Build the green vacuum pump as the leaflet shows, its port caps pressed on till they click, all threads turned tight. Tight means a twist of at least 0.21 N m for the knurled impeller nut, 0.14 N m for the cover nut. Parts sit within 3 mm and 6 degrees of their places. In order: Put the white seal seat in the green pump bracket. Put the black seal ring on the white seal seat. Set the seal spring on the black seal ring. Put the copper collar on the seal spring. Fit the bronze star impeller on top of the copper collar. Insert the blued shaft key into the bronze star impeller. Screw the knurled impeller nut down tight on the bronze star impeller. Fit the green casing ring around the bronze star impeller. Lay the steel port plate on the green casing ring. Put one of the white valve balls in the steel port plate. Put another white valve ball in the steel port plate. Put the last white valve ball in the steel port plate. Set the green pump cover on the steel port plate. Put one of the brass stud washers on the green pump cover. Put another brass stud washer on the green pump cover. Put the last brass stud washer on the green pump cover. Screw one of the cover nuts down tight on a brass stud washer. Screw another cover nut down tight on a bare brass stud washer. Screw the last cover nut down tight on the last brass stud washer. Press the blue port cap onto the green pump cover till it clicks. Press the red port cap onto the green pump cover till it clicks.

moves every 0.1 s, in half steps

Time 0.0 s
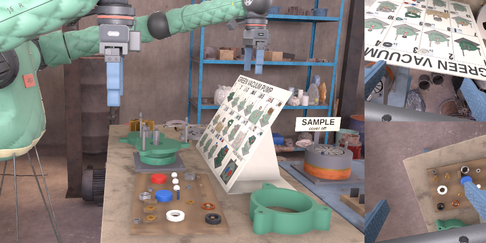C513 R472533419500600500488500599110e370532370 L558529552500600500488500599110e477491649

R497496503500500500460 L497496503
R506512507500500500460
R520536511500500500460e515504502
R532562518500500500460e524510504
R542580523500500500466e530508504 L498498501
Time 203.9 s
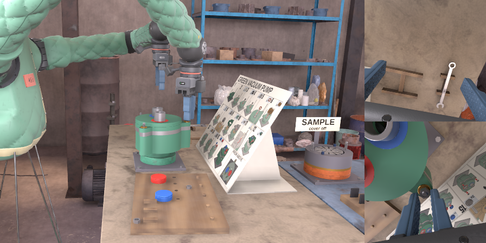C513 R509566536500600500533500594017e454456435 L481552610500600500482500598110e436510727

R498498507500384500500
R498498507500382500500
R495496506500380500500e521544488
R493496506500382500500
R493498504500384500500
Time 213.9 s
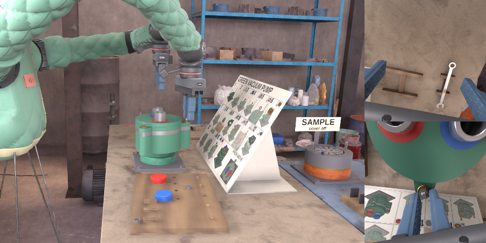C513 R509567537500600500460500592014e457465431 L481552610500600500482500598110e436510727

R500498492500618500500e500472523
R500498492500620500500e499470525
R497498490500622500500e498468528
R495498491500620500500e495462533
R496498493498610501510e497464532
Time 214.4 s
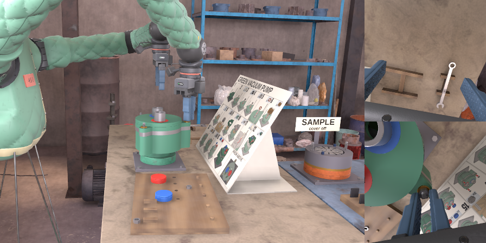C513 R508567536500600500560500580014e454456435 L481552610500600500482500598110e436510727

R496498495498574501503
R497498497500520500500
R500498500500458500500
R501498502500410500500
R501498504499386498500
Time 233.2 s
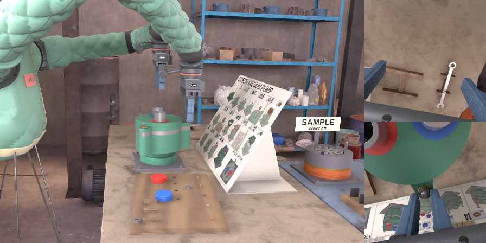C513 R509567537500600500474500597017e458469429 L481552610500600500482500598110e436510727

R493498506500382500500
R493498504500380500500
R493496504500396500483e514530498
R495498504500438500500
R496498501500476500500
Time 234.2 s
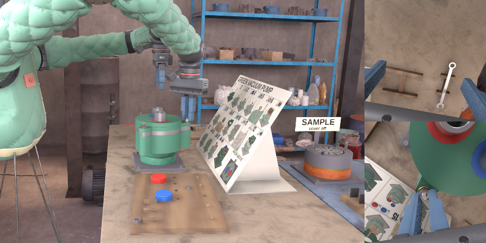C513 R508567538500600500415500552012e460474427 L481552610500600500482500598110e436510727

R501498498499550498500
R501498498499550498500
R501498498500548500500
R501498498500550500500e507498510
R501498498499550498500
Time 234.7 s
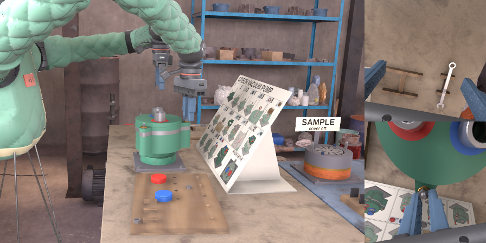C513 R508567538500600500445500583012e459471428 L481552610500600500482500598110e436510727

R501498496499550498500
R501496496499550498500
R501496496500550500500e505496511
R501496496500550500500
R498498499500496500500
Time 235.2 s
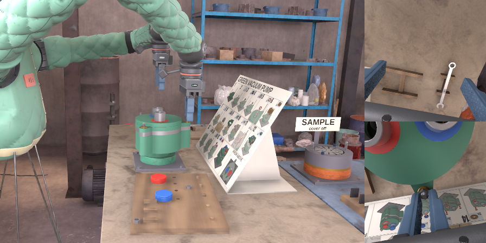C513 R509567537500600500484500599012e458468429 L481552610500600500482500598110e436510727

hold
hold
hold
hold
R498498499500512500500
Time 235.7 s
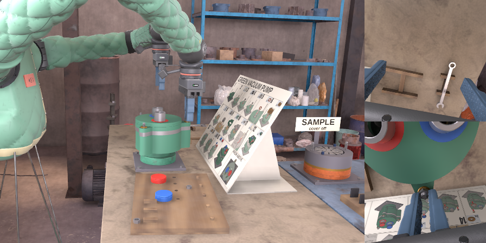C513 R509567537500600500475500597012e458469429 L481552610500600500482500598110e436510727

R498498499500524500500
R498498499500522500500
hold
R498498499
hold
R498498499500502500510
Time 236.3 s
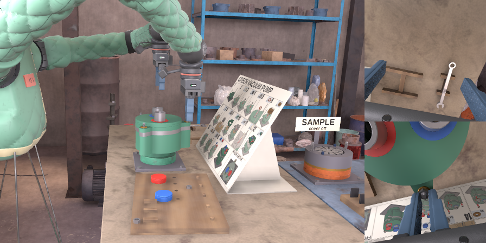C513 R509567537500600500486500599012e458467429 L481552610500600500482500598110e436510727

R498498499500500500504
hold
hold
R498492501
R498466501
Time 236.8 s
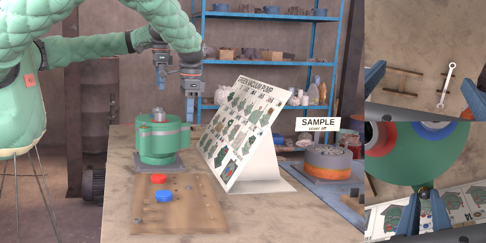C513 R509567537499600500486500599016e458467429 L481552610500600500482500598110e436510727

R498438499e491488498
R495424489499496498500e484490488
R491432476500488500508
R485452454500468500500
R481474435500446500500
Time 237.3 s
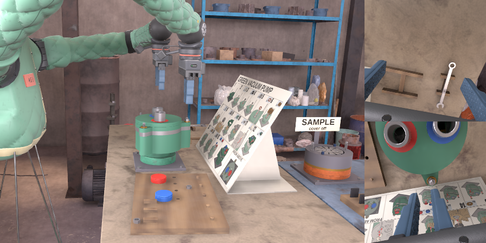C513 R507552532500600500476500597024e451465423 L481552610500600500482500598110e436510727

R479490419500434500500
R476496411500430500500e456554425
R474500410500428500500e454560428
R473504412498428501500e453558432
R473510414498430501500e451556439
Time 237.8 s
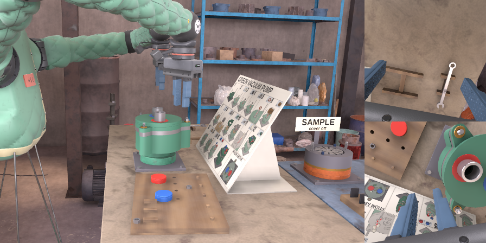C513 R502552510500600501425499566024e437477403 L481552610500600500482500598110e436510727

R474516410498430501500e447562438
R473524406500430500500
R472532404499430498500
R471538406499432498500
R473540406498432501500
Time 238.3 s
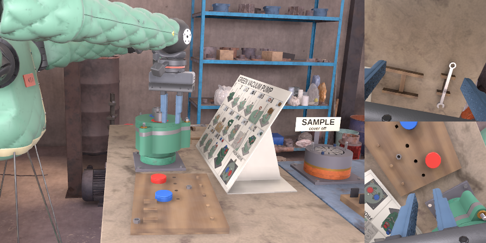C513 R495559486500600501400500510024e418495385 L481552610500600500482500598110e436510727

R473538414498432501500e441570461
R476538417498430501500e442572465
R477536419500430500500
R476536415500430500500
R473538412499430498500
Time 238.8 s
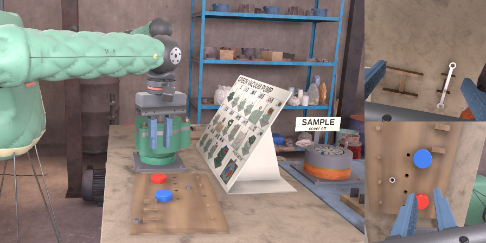C513 R490570463499600501413500450024e399515375 L481552610500600500482500598110e436510727

R473538412498430499500
R475538412498430501500
R474538410498428501500
R472540410500428500500
R473540412500430500500
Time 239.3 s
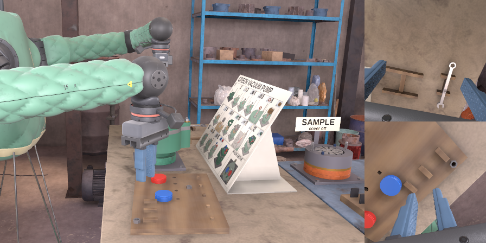C513 R484580440499600500458500409024e378534371 L481552610500600500482500598110e436510727

R478536425500438500500e445542497
R484532444499450498500
R488534466498470499500
R493534483498488501500e494520502
R496522493
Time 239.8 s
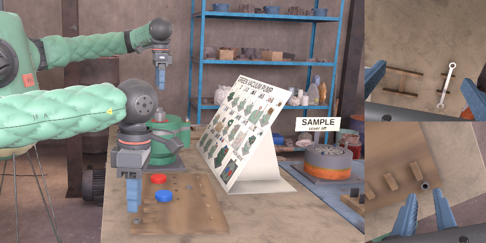C513 R480590427499600500493500400024e368544371 L481552610500600500482500598110e436511727

hold
hold
hold
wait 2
R499496502
R499496504
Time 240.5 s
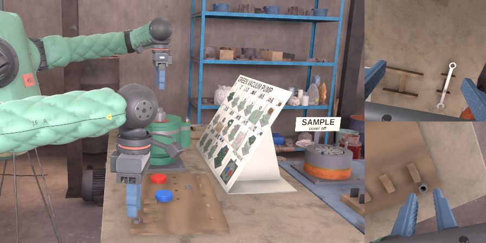C513 R480592427499600500493500400024e367545371 L481552610500600500482500598110e436511727

hold
hold
hold
R499506502
R499516502499500498500
R498522501
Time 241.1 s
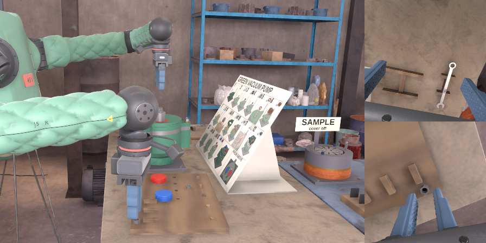C513 R480594427500600500493500400024e367545371 L481552610500600500482500598110e436511727

R498518501
hold
R499500502500500500485
hold
hold
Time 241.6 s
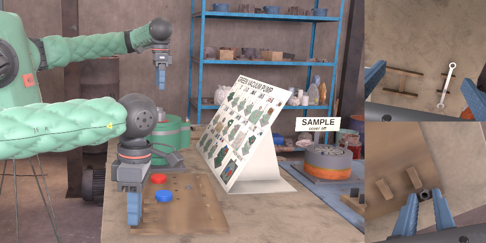C513 R480596427500600500493500400012e367545371 L481552610500600500482500598110e436511727

hold
R498496501500500500495
hold
R496492501
R497466503
R497438505
R497420520500498500500
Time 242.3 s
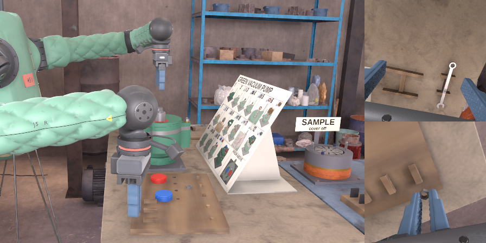C513 R480591427500600500493500400012e368546371 L481552610500600500482500598110e436511727

R494418537500496500500
R494430566500494500500
R491444590500492500500
R488454603500492500500
R488458603500492500500
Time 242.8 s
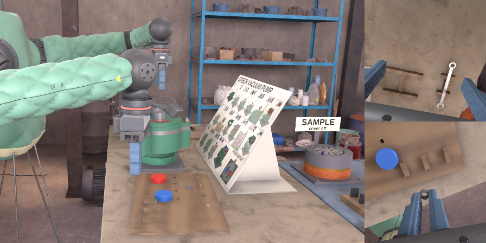C513 R479575444500600500498500400012e378536371 L481552610500600500482500598110e436511727

R488456610502492499500
R488456610502490499500
R487458608502490501500e583406520
R489458607500492500500e586404525
R488458612500492500500e593402534
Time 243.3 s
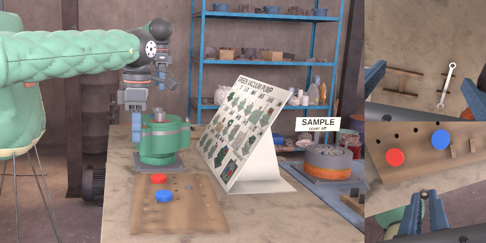C513 R476565471500600500506500400012e396515374 L481552610500600500482500598110e436511727

R489458607502492499500
R487460606502490501500
R487458608502490499500
R488462612500492500500
R488466612500492500500e594410573
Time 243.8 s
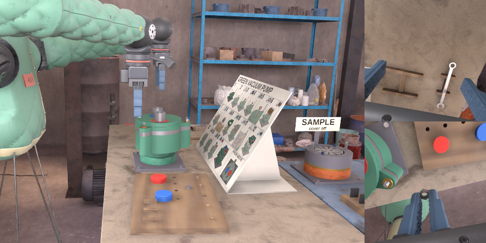C513 R473555499500600500514500401012e417489387 L481552610500600500482500598110e436510727

R488474612502492499500e591424576
R489478613502490499500e591426586
R489484613502490499500e589426593
R489490613502490499500e589436599
R487494614502492499500e588444604
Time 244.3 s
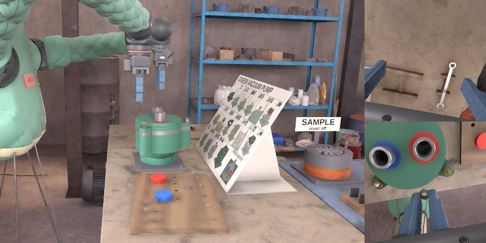C513 R471551527500600500522500402012e439470408 L481552610500600500482500598110e436510727

R488498610500492500500e584454605
R489508593500492500500
R495520568502494499500
R497532538
R496538516
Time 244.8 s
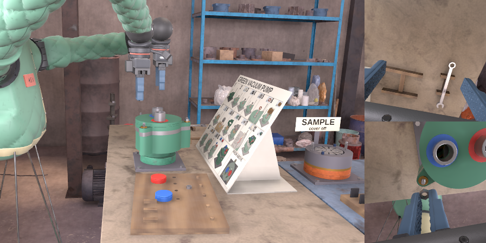C513 R469555548500600500527500404012e454461429 L481552611500600500482500598110e436510727

R497526503
hold
R498498499
R498498499
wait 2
R499498498
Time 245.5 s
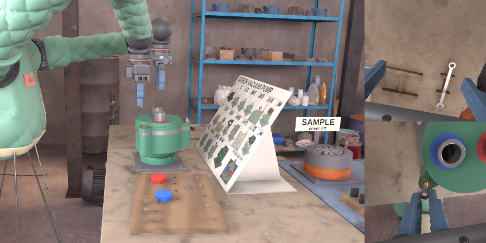C513 R469559549500600500527500404012e455462430 L481552610500600500482500598110e436510727

R499500498
hold
R498498499
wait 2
R498500499
R498504499
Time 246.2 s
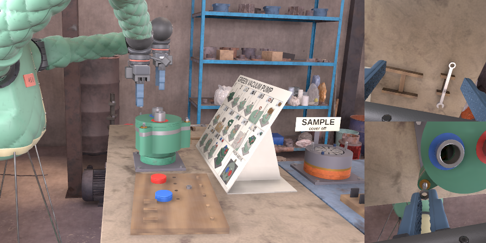C513 R469559548500600500527500404012e455463430 L481552610500600500482500598110e436510727

R498508501
R498508501
R498508501500498500500
R498508499
R498510499
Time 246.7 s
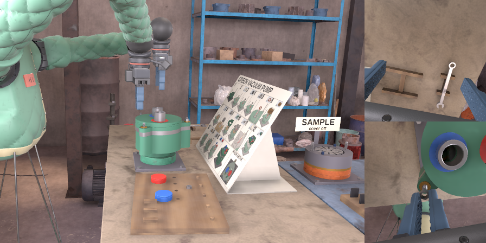C513 R469562548500600500528500404012e456463430 L481552610500600500482500598110e436510727

R498510499
R498510501
R498510501e514516506
R498508501e514516504
R498510499
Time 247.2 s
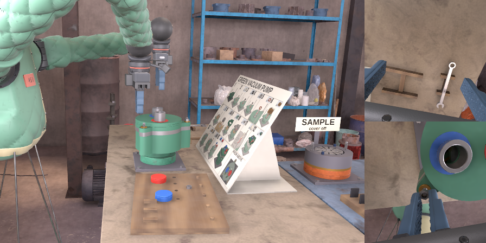C513 R469565548500600500528500404012e458465431 L481552610500600500482500598110e436510727

R498508499
hold
R498498499
hold
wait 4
R496498501500546500500
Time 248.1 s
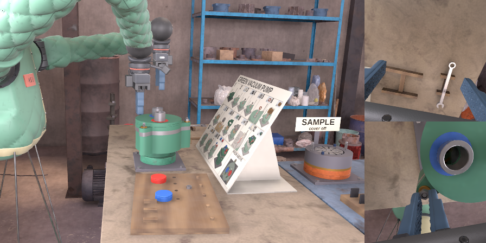C513 R469565548500600500528500404012e458465431 L481552610500600500482500598110e436510727

R497498503500594500500e500476523
R497498505500620500500
R499498504501620502500e497468526
R499498504501620502500
R501498504500618500500e498468528
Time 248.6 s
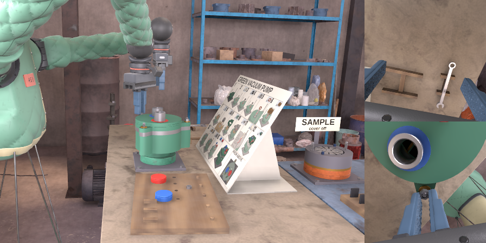C513 R469565549500600500439500421012e455456436 L481552610500600500482500598110e436510727

R501498504500620500500
R502498501500618500500
R502498501500616500500
R502498501500612500510e492466531
R502498499500570500505
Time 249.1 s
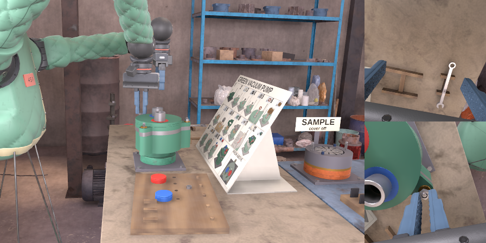C513 R470566550500600500401500512012e451445443 L481552610500600500482500598110e436510727

R500498500500528500500
hold
R501498498500492500500
R498498499500452500500
R494498500502410499500
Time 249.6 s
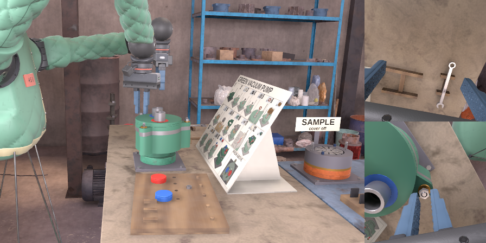C513 R470565550500600500401500513017e452445443 L481552611500600500482500598110e436510727

R491500498502386499500
R491500498500380500500
R491498498499380498500e525552478
R491498496499380498500e524554476
R492498494500380500500e519552474
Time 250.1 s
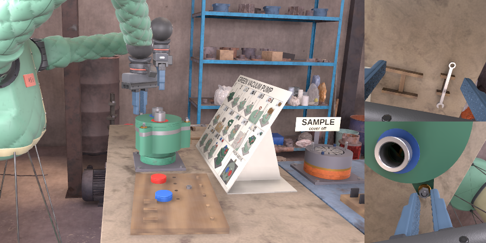C513 R468566550500600500438500421017e456457436 L481552610500600500482500598110e436510727

R496498493500382500500e517546479
R498498492500384500500e515546479
R498498492500392500492e513542482
R498498494500428500500
R498498499500470500500
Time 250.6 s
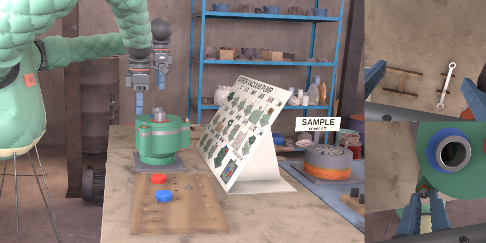C513 R468566548500600500525500403012e458466431 L481552610500600500482500598110e436510727

R498498499500494500495
hold
R498498501500502500495
R498498501500510500500
R499498502500546500500
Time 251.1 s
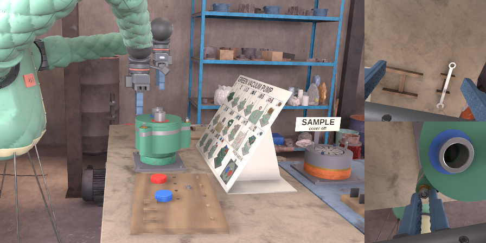C513 R468566548500600500526500403012e458465431 L481552610500600500482500598110e436510727

R497498505500588500500e503480516
R500498506500614500500
R500498506500618500500
R502498506500620500500e496466530
R504498505500618500500
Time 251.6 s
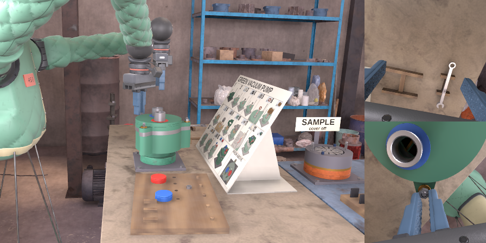C513 R469566550500600500439500421012e456456436 L481552610500600500482500598110e436510727

R505498503500618500500e496466530
R505498503499618498500
R506498500499620498500e493462535
R506498500500614500510
R504498499500572500505
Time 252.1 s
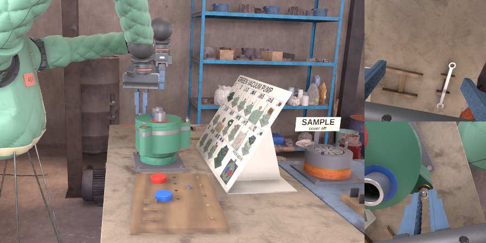C513 R470566550500600500401500511012e452446443 L481552610500600500482500598110e436510727

R500498500500530500500
hold
R499496496499492498500
R495496497499452498500
R491498498500410500500
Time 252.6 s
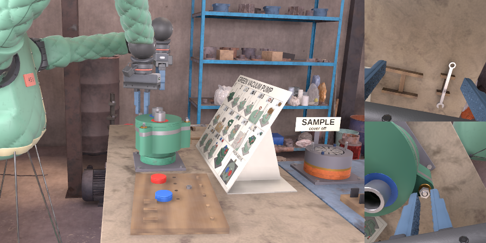C513 R470566550500600500401500512017e452445444 L481552610500600500482500598110e436510727

R491498498500386500500
R491498496500382500500e525558472
R493498496500380500500e524558468
R492498494500382500500
R494498493500384500500
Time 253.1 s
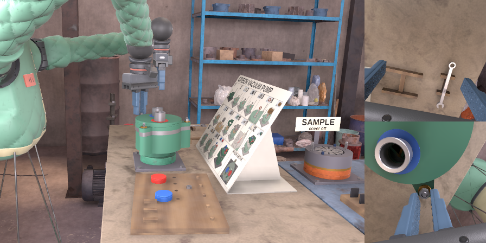C513 R469566550500600500439500421017e456457436 L481552610500600500482500598110e436510727

R494498493500384500500e517546479
R496498493500380500500e516550477
R498498492500390500492e515544481
R499498496500428500500
R498498499500472500500
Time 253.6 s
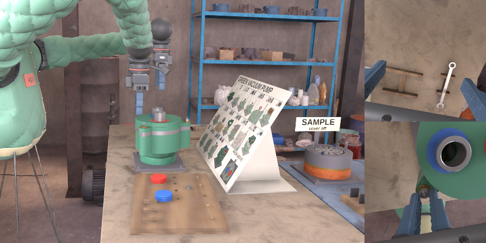C513 R468566548500600500526500403013e458466431 L481552610500600500482500598110e436510727

hold
R498498499500500500495
hold
R498498501500508500500
R497498503500546500500
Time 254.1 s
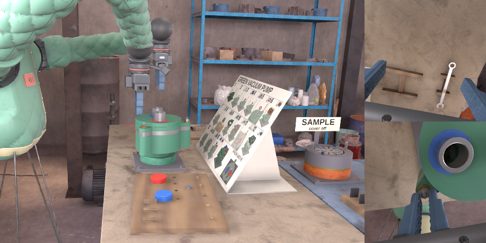C513 R468566548500600500523500403012e458466431 L481552610500600500482500598110e436510727

R497498505502590499500e499480519
R498498507500612500500
R500498506500620500500e499472525
R502498506500618500500
R504498505500620500500
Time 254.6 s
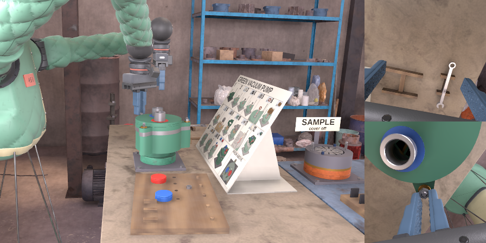C513 R469566550500600500431500428012e456457436 L481552610500600500482500598110e436510727

R503498503500616500500e496466530
R505498503500618500500
R504498501500618500500e492466531
R504498501499610498510
R504498499499570498505
